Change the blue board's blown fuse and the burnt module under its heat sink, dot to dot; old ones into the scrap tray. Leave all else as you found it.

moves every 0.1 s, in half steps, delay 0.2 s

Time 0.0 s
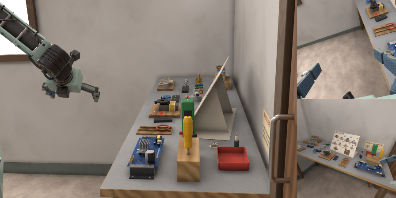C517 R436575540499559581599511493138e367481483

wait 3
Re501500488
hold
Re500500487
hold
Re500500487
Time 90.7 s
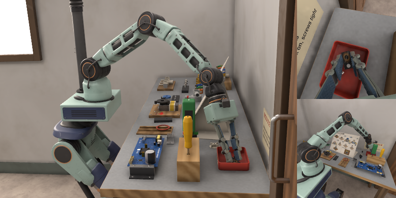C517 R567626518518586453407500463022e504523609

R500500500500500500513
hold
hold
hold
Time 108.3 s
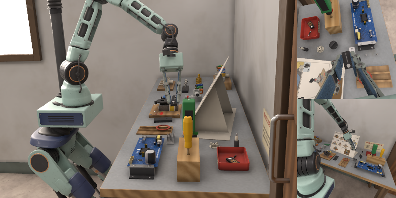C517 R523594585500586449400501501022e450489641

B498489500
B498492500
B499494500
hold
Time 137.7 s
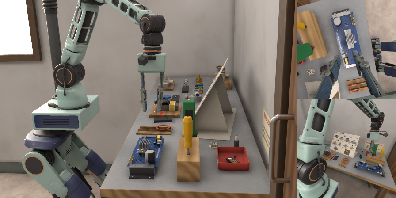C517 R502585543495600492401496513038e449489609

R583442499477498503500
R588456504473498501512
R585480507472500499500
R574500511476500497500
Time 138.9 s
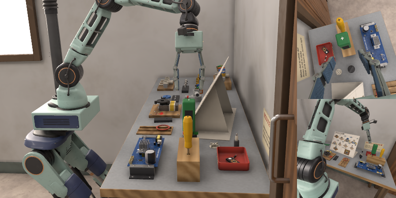C517 R534570545494591460401500514068e464496618

R501548477
R502560474499498498500
R498566470
R498568470
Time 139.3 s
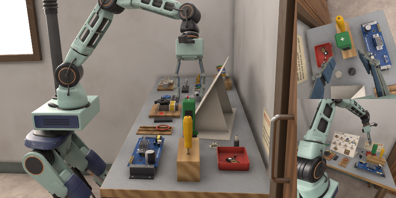C517 R534578541494591460401500513068e466498618

R498568470
R499568471
R497566472
R495562473
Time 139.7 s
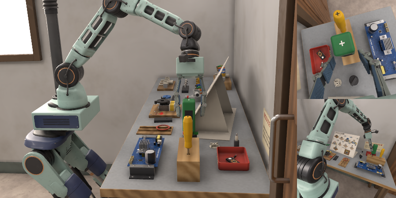C517 R534593535495591459401500513068e470502614

R490548481
R484530490
R480518497
R479514500
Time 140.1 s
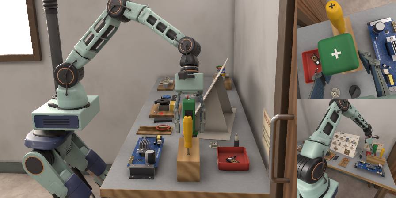C517 R533604530495591459401500513068e475506611

R485508501
R492504502501500502500
hold
hold
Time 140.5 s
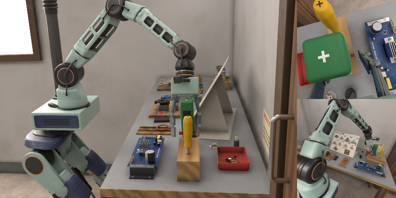C517 R529607530495591459401501513068e474505611

hold
R502496499504500500500
R504492498511500499497
R504486495519500497500
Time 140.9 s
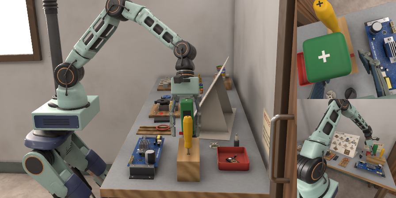C517 R529607530495591460401500512068e474505611

R506482495525500496495
R506478495529500496500
R508476494534500496500
R508476494531500495494
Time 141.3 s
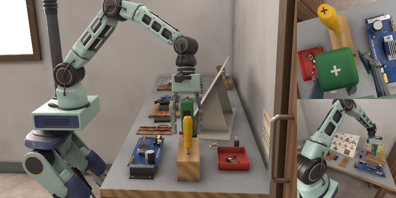C517 R530604529496596471401500513068e472505604

R506478495528500497500
R505484497521500498500
R504492498514500497500
R502496499e503506494
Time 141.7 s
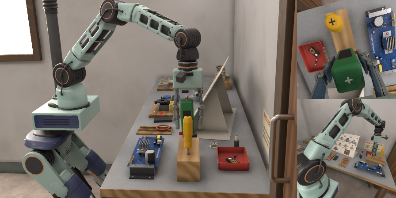C517 R531599528499600493401500512061e471509592

hold
hold
R500500500500500500460
R500500500500500500460
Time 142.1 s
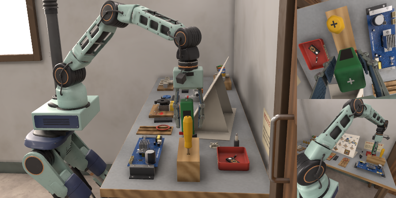C517 R532598528501600500401501512061e471511589

R500500500500500500460
R500500500500500500460
R500500500500500500460
R500500500500500500490
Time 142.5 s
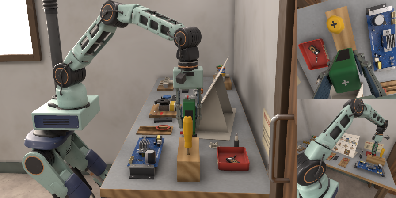C517 R532598528500600500401501512041e471511589

R500500500500500500490
R500500500500500500490
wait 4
R500486500
R500468500
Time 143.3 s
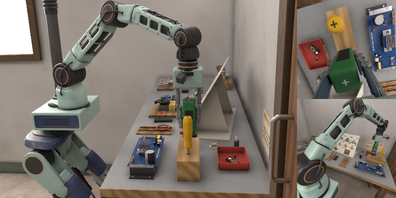C517 R532598528500600500401500512041e471511589

R500444500
R500430500
R500424500
R496426500
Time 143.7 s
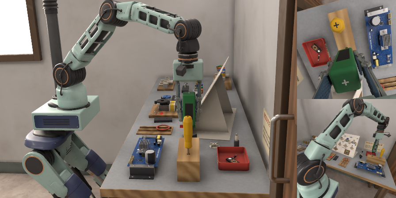C517 R532592528500600500401500512041e470510589

R480440504
R458454511501502502500
R431470523
R410486531500502500500
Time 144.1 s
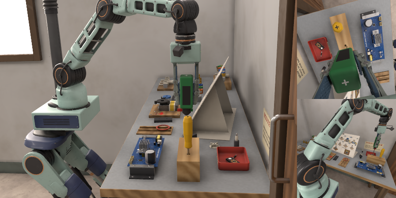C517 R529576528500600500401500512041e467507590

R401496539
R401502540501502502500
R413508541
R427508538501502502500
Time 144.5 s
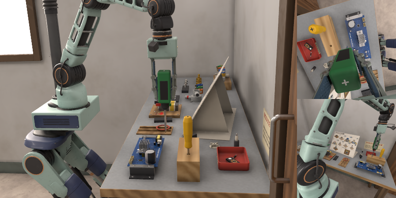C517 R510574535501600500401501514041e453494599

R446506531
R465504519
R482502509
hold
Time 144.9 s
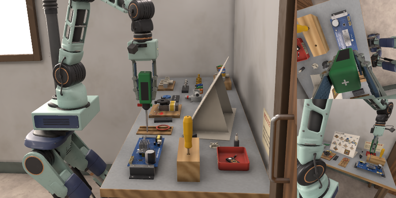C517 R495576543501600500401501515041e439486606

hold
hold
R503512501
R504526500
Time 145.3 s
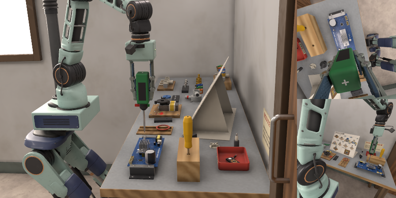C517 R494576543500600500401500515041e437486607

R504532500
R502530499
R500524500
R500518500
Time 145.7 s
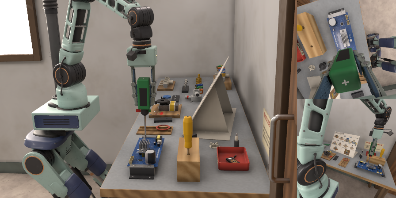C517 R495582543500600500401500515041e439486606

R500514500
R500514500e511502503
hold
hold
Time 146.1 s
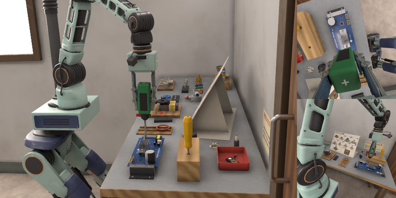C517 R495585543500600500401500515041e440487605

hold
hold
R500512500
hold
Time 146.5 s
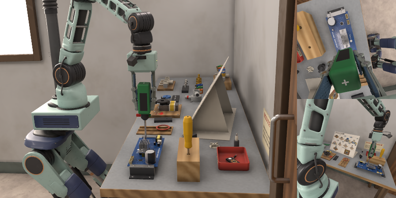C517 R495585543500600500401500515041e441487606

R502512499
hold
R500514500
hold
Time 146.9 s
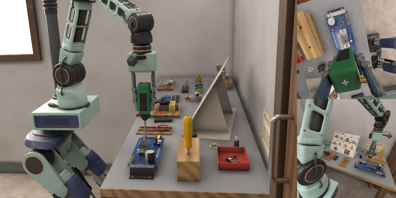C517 R495586543500600500401500515041e441487606

hold
hold
R502514499
hold
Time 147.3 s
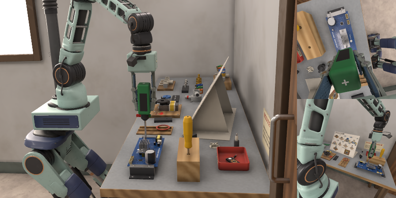C517 R495586543500600500401500515041e441487606

hold
R500514500
hold
hold
